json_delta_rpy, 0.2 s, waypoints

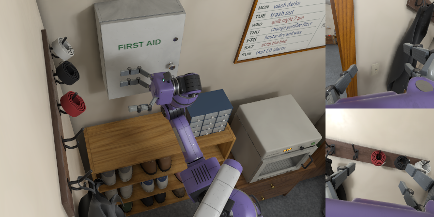R 393 -371 798, 100 -2 6, -2 -100 0, 128. L 428 267 498, 84 -53 -7, -48 -80 35, 128. Camera 525 312 1601, -23 -57 -78, -95 30 7

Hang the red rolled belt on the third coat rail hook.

{"right": {"position": {"x": -14.4, "y": 0.1, "z": -5.2}, "rotation": {"roll": -0.1, "pitch": 0.5, "yaw": 0.3}}, "left": {"position": {"x": 0.3, "y": 0.0, "z": -0.1}, "rotation": {"roll": 0.0, "pitch": 0.0, "yaw": 0.1}}}
